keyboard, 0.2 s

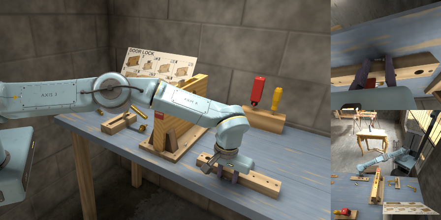R 199 470 549, 4 100 7, -84 0 55, 35. Base. Camera 486, 2 42 91, 100 -5 0

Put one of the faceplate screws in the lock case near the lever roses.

> d1 f4 w1
